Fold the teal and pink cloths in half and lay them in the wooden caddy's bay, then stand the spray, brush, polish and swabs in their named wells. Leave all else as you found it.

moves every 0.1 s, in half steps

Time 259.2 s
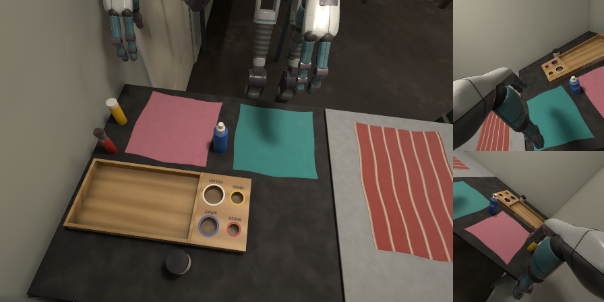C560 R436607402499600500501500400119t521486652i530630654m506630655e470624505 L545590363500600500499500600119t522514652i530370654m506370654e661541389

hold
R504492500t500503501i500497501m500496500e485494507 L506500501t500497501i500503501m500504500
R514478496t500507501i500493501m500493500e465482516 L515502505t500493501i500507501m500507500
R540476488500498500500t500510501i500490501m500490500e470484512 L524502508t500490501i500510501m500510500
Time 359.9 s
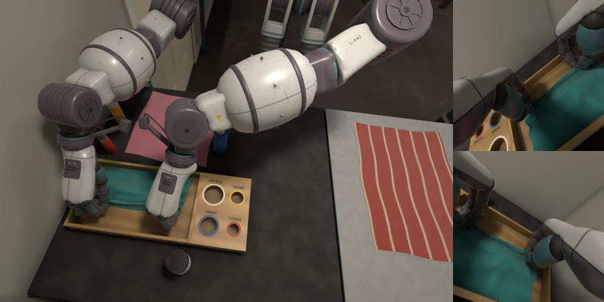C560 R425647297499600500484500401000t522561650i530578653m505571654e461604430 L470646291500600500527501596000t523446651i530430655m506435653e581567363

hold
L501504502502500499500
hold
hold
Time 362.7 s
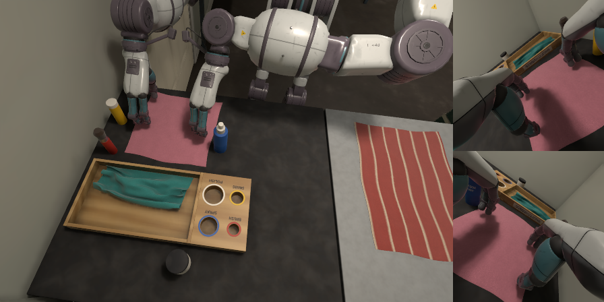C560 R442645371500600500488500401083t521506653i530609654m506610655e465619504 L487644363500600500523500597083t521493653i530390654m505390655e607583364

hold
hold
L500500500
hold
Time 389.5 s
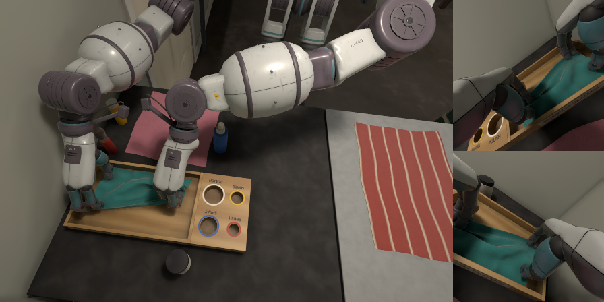C560 R423646305499600500486500401057t522529653i530606655m506606654e458606438 L471647305500600499519501598010t521456653i530427654m506425653e586572363

Li500494500m500491501
Li500493500m500490501
Li500492500m500490501
Li500491501m500490501
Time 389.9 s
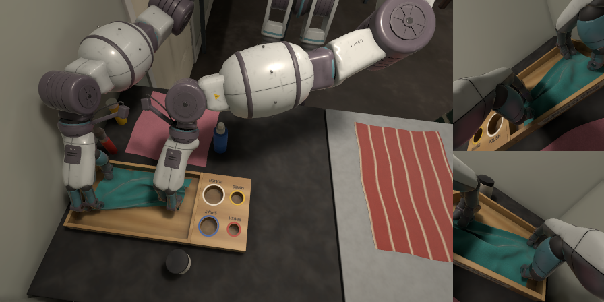C560 R423646305499600500486500401057t522529653i530606655m506606654e458606438 L471647306500600500520500598019t522456653i530420654m506414653e586572363

Li500489501m500489501
Li500489501
Li500489501
Li500490500
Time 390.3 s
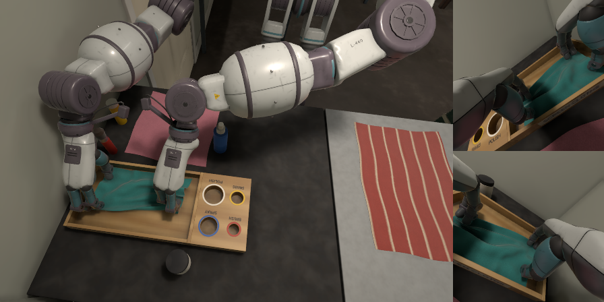C560 R423646305499600500486500401057t522529653i530607655m506606654e458606438 L471647306500600500519501598028t522456653i530411654m506405654e586572363

hold
hold
hold
L499506498t500503501i500500501m500499501
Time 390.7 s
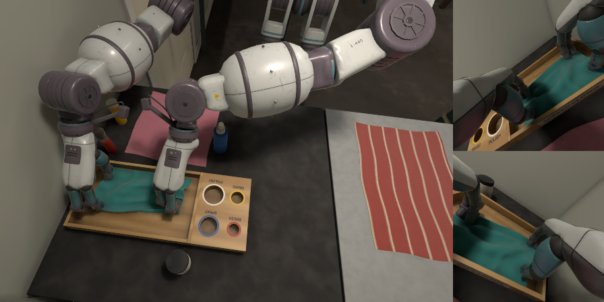C560 R423646305499600500486500401057t522529653i530607655m506606654e458606438 L471647306500600499519501598033t522456653i530403654m506404654e586572363

L499494498502498499500t500505501i500503501m500503501
L501480497i500507500m500506500
L501472497t500503500i500510500m500510500
L501474497i500511500m500511500
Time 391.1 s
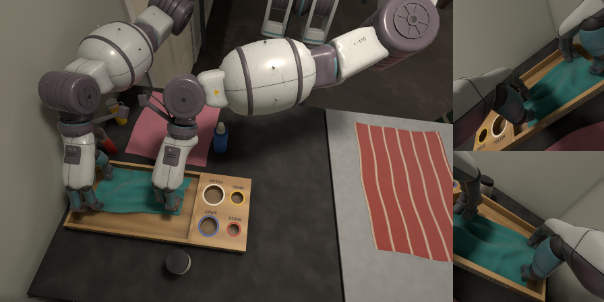C560 R423646305499600500486500401057t522529653i530607655m506606654e458606438 L471642305500600500519500598029t521461654i530411655m506412654e587571362

L499484498i500511500m500511500
L500492496i500506500m500505500
L500504496i500506500m500505500
L501514497t501492497i500506498m500502499
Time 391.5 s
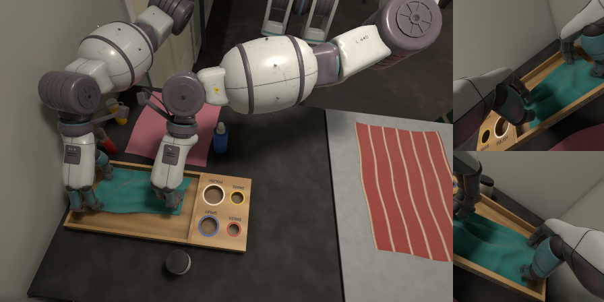C560 R423646305499600500486500401057t522529653i530607655m506606654e458606438 L471641305500600500519500598022t521461653i530420655m506420654e587570362

L500520500t500501500i500502500m500501500
L498520501t500502500i501500500m500501500
L498518501i500499501
L500516500
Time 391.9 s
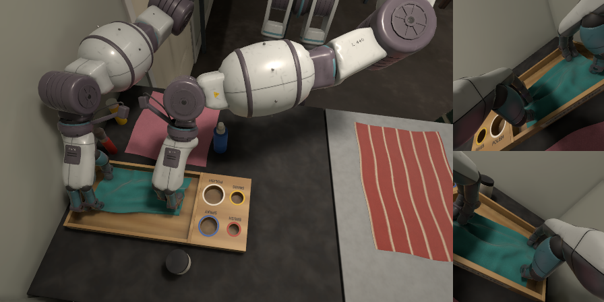C560 R423646305499600500486500401057t522529653i530607655m506606654e458606438 L471644305500600500519500598019t522461653i530422655m506422654e586571363

hold
hold
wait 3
L500504500
L499508498
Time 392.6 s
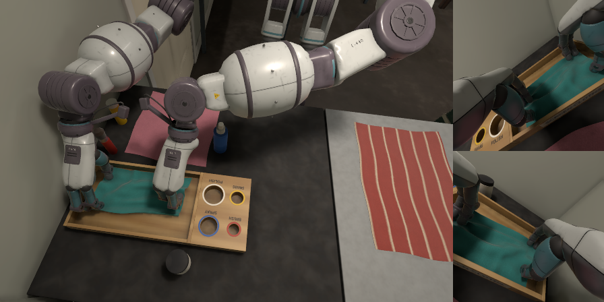C560 R423646305499600500486500401057t522529653i530607655m506606654e458606438 L471645305500600500519500598019t521462653i530422655m506422654e586572363

L499510498
L498508501
L498508501
L500510500
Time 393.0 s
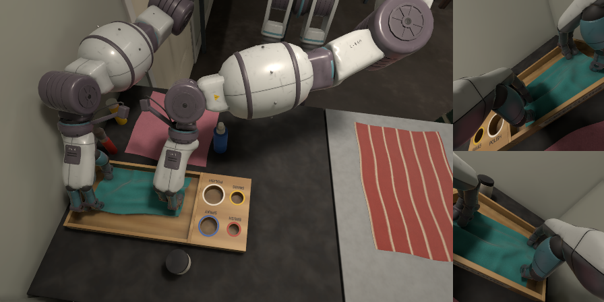C560 R423646305499600500486500401057t522529653i530607655m506606654e458606438 L471646305500600500519500598019t521462653i529422655m506422654e586572364

hold
L500508500
Li501500500
hold
L500508500500500500500
Li500499500m499500500
hold
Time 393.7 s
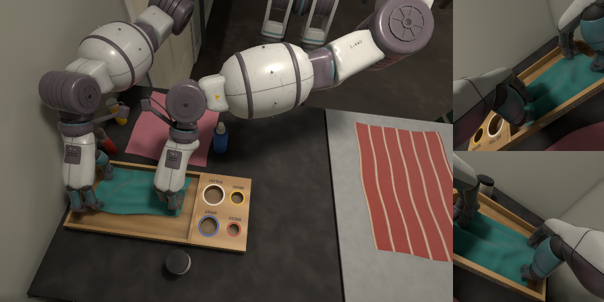C560 R423646305499600500486500401057t522529653i530607655m506607654e458606438 L471647305500600499518501598019t522462653i530423654m506422654e586573364

hold
Lt500491501m500500501
Lt504477493
Lt505474490
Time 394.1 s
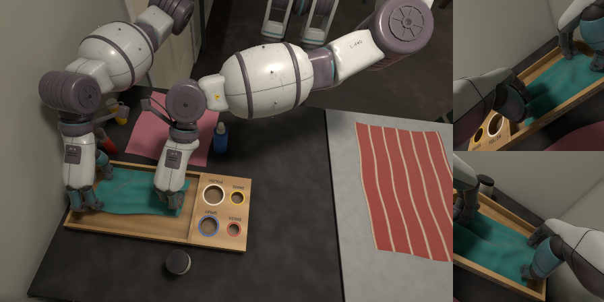C560 R423646305499600500486500401057t522529653i530607655m506607654e458606438 L471647305500600499518501598004t523447650i530422654m505422655e586573364

Lt505474488
Lt505477487
hold
Lt504482489
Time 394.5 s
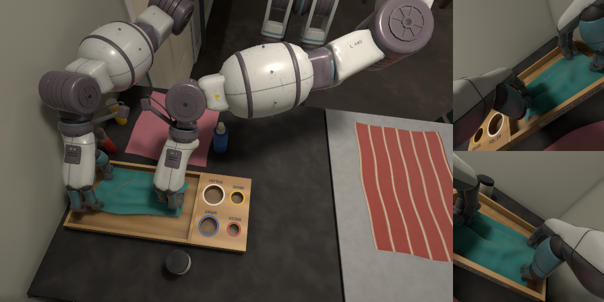C560 R423646305499600500486500401057t522529653i530607655m506607654e458606438 L471646305500600499519501598000t527429641i530418655m505422655e586573364

Lt504486491
Lt503487493
hold
Lt502492496
hold
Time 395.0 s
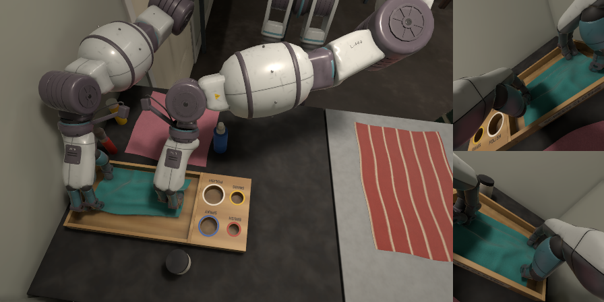C560 R423646305499600500486500401057t522529653i530607655m506607654e458606438 L471646305499600499519501598000t528423639i530415656m505422655e586573364

L501506497t496520510i499510499m500502500
L501494497499498498500t495531513i499510499m500500499
L501478497i499510498m500499499
L499470498497500499500t496526507i500504499
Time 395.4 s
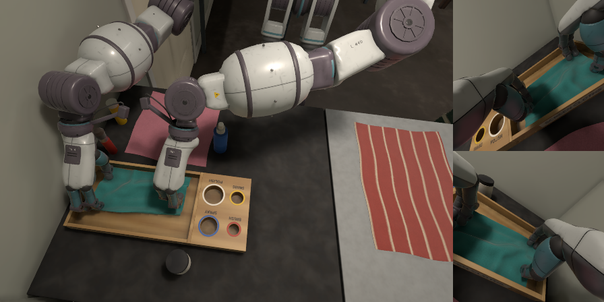C560 R423646305499600500486500401057t522529653i530607655m506606654e458607438 L471645305500600498518502598004t524448650i529424655m505423654e587572363

L499474498i500499500
L499488498i500497500
L499494498
hold
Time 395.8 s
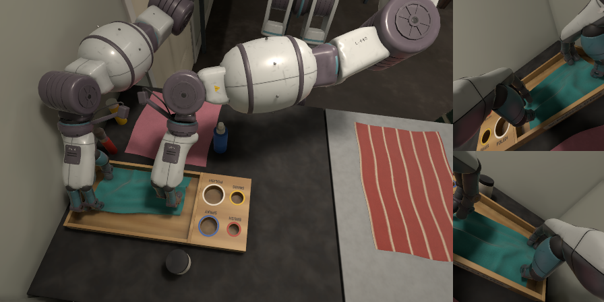C560 R423646305499600500486500401057t522529653i530607655m506607654e458606438 L471641305500600497518503598019t522462653i529423654m505422654e587571362

hold
hold
L499506498
L499512498
L500518500
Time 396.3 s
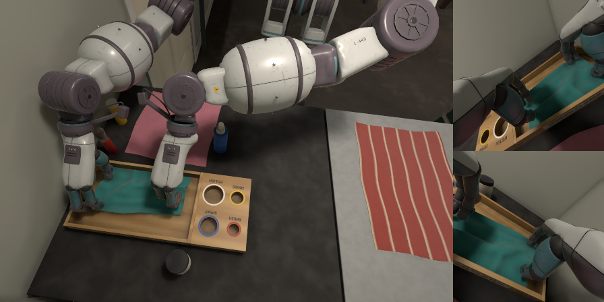C560 R423646305499600500486500401057t522529653i530607655m506606654e458606438 L471641305500600497518503598020t521462653i529422654m505422654e587571362

L500522500
L500524500
L500516500
hold
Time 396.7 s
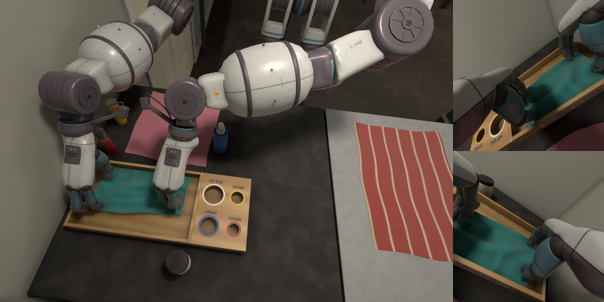C560 R423646305499600500486500401057t522529653i530607655m506606654e458606438 L471645305500600497518503598020t521462653i529422654m505422654e587573364

L499502498
L499502498
hold
L499504498
L499508498
L500510500
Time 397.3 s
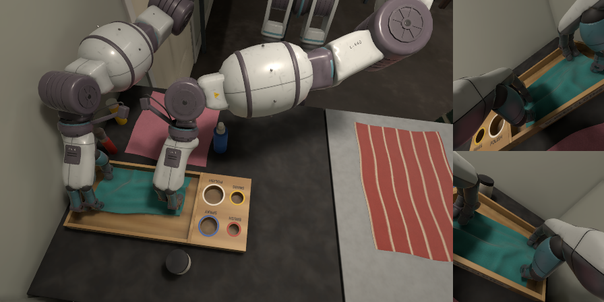C560 R423646305499600500486500401057t522529653i530607655m506607654e458606438 L471646305500600497518503598020t521462653i529422654m505422654e586573364

L500508500
L500508500
L499510498
hold
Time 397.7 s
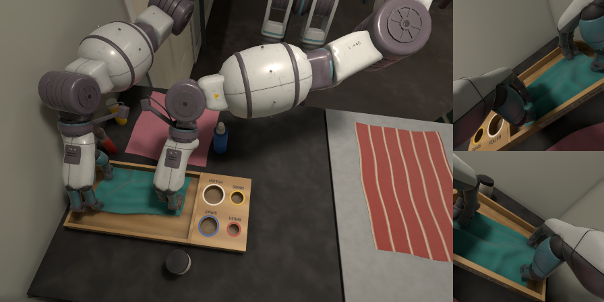C560 R423646305499600500486500401057t522529653i530607655m506607654e458606438 L471647305500600497518503598021t521463653i529422654m505422654e586573364

L500510500
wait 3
L499508498
Lm501500501
hold
hold
R500498500 L500496500
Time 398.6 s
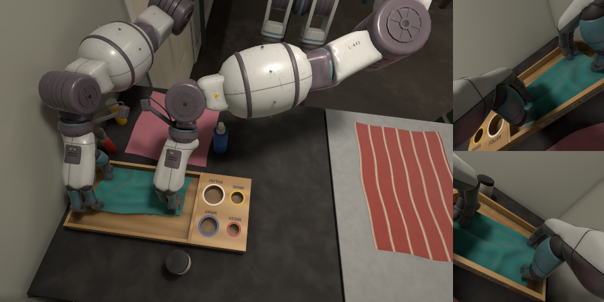C560 R423646305499600500486500401057t522529653i530607655m506607654e458606438 L471647305500600498518502598020t521462653i529422654m506422655e586574364

R500484500 L499482498t500499500e505480485
R498468497 L498464497e504460476
R498454494 L500452496e505458478
R501454497 L502454499e505472485
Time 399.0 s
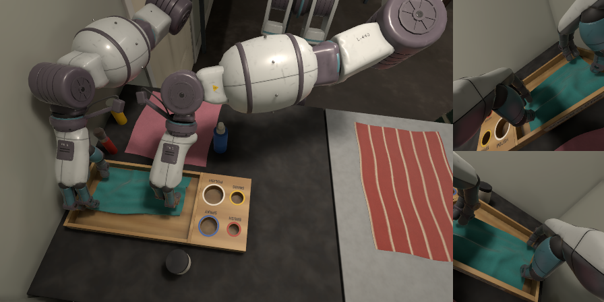C560 R423639304500600500486500401058t522528653i530607655m506607654e457605437 L471639304500600497518503598020t521462653i529422654m506422655e587568361

R501462502 L503464501t500501500m499500499e505484490
R498480501 L500478500
R497494499
hold
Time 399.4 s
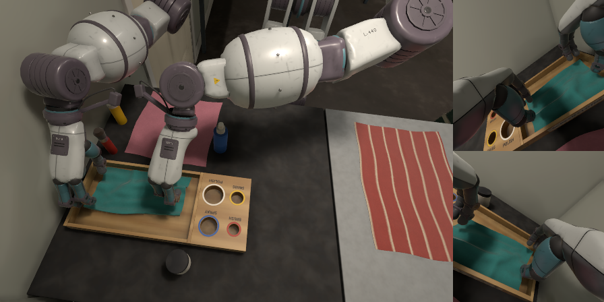C560 R423636304500600500486500401058t522528653i530607655m506607654e456604436 L471635304500600497518503598021t521463653i529422654m505422654e588565359

R502498503t499494500i500499500m500498500 L500498504t500503500i500497500m500497500
R510494520i500495500m500494500 L506494517500502500500t500506500i500494500m500494500
R520496542i500492500m500491500 L514496536t500509500i500491500m500491500
R532496568500498500500i500490500m500489500 L523498559503504501500t500510500i500489500m500489500
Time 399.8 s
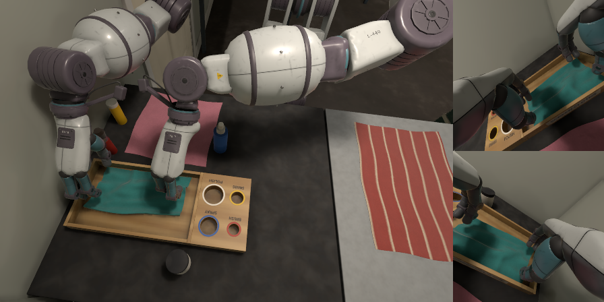C560 R425635310499600500486500401057t521523653i530601655m506600654e456606440 L473634309500600497519503598035t521470653i529415654m505414654e591566359

R538494585t500501500i500500499m500501500 L528496573504506500500t500509500i500491500m500491500e547512491
R543496596499498498500t501509499i500497500m499500500 L530498583504506500500e546512494
R543500603t500499500i500497500m500498500 L531504589e542518499
R538506607t500498500i500495500 L533512593e538524504
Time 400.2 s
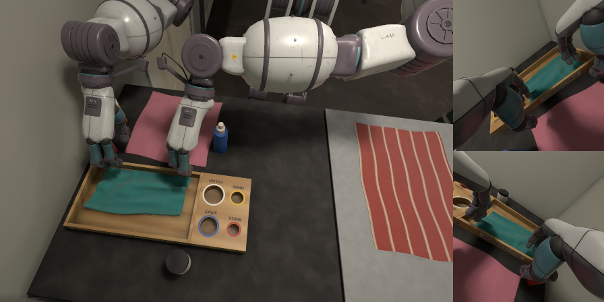C560 R434634330499600499487498401050t522526653i530596655m506597654e456613460 L479634326499600499522501597049t521477653i530407654m505407654e601570358

R533512607i500496500m500495500 L529516593e530526507
R530520606t500505499i500496499m500499500 L525522591e521528510
R525530605t500499500i500499500 L522528590e514532515
R519538600m500499500 L518532584e509532518
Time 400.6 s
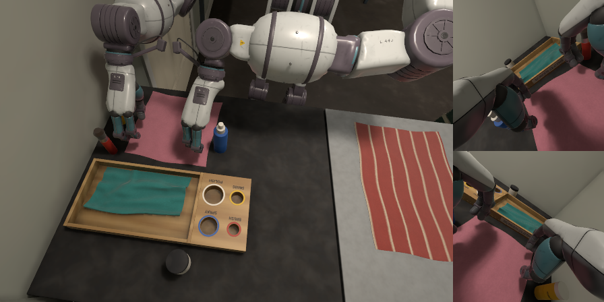C560 R440638351499600499487499401048t521525653i530593654m506595654e459617482 L484638345499600499522501597049t521477653i530407654m505407654e606576360

R514540588 L512534573502502499500e504528517
R510534567 L507530559
R506526543 L504520540
R503512519 L503512519
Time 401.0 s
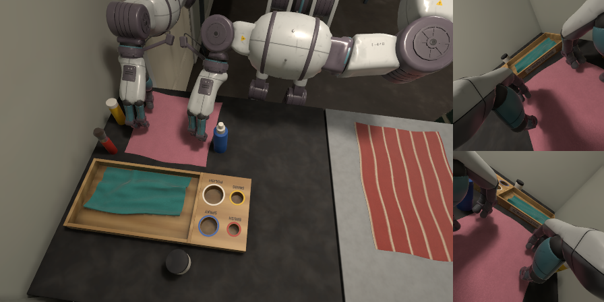C560 R442644363500600499487499401050t521523653i530593655m506593654e462618498 L486643355499600499523501597049t521477653i530407654m505407654e607581363

hold
hold
hold
hold
hold
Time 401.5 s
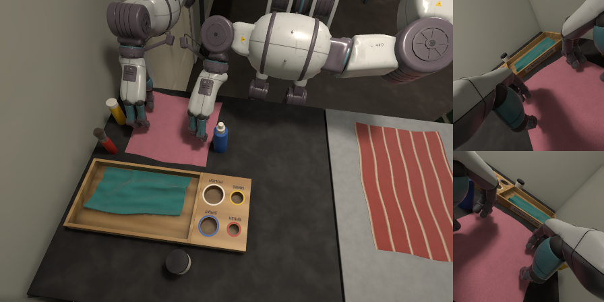C560 R442644364500600499487499401050t521523653i530593655m506593654e462618499 L486644356500600500523500597049t521477653i530407654m505407654e607581363

L500496500
hold
hold
hold
R500504500 L500504500
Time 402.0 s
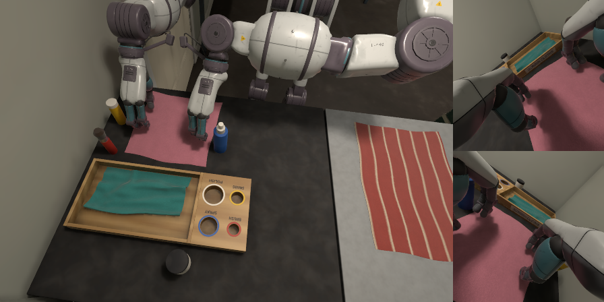C560 R442644364500600499487499401050t521523653i530593655m506593654e462618498 L486643356500600500523500597049t521477653i530407654m505407654e607581363

R499512498 L500512500500498500500
R501522497500498500500 L501522502
R501526497 L499526503500498500500
R499524498500498500500 L498524501
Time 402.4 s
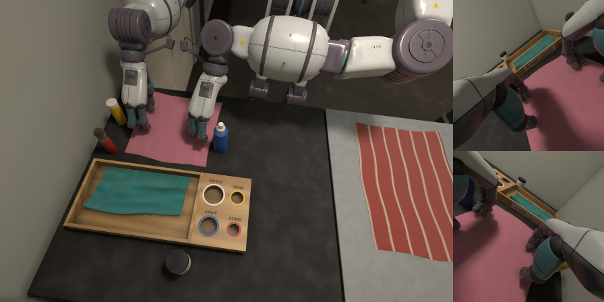C560 R442647364500600500488500401050t521523653i530593655m506593654e463618499 L486646356500600500522500597049t521477653i530407654m505407654e607583364

R499516498 L500516500
R500512500 L502510499
L500508500
R500510500 Lt500501500
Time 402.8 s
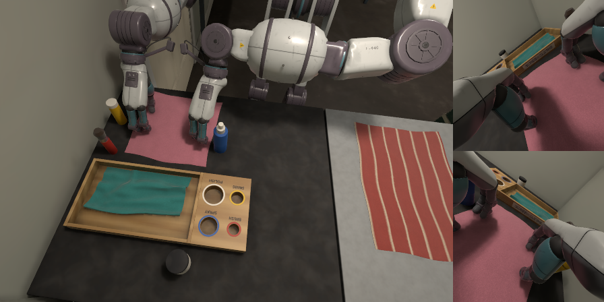C560 R442649363500600499489499401050t521523653i530593655m506593654e463618498 L486649356500600500522500598049t521476653i530407654m505407654e607584365

R500508500
R500508500502500499500 L499506498499500498500
Lt500502500
Rm500501501 Lm501500501
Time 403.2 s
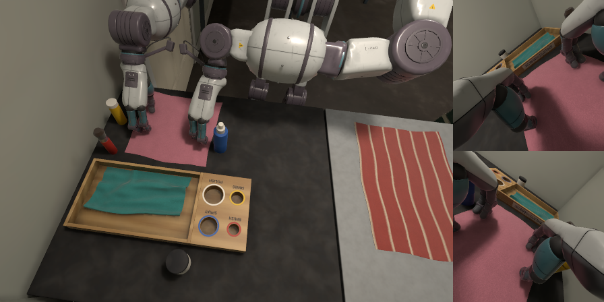C560 R442649363500600500489500401050t521523653i530593654m506593654e463618498 L486649356500600500522500598049t521477653i529408654m505407654e606584365

L502506499502498499500i501499501
R500506500 Lt501502501m501499501
L500506500
Lt500499500i500498500
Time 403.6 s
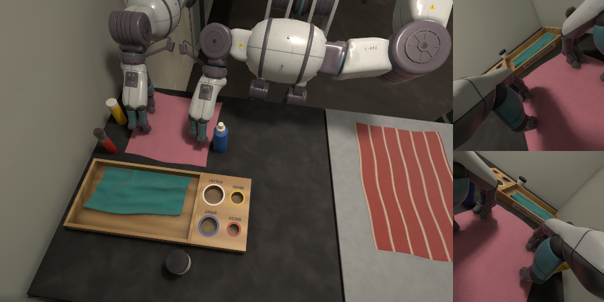C560 R442649363500600499489499401050t521523653i530593655m506593654e463618498 L486649356500600500521500598051t521478654i530408655m506407655e606584365

hold
L499506498
Rt500502500i500498500m500498500 Lt500497500i500502500m500503500
R499506503500500500500t500505500i500495500m500495500 L500506500500502500500t500495500i500505500m500505500
R500506504 L500506504498502501500t500495500
R500506507t500505500i500495500m500495500 L502506506t500495500i500505500m500505500
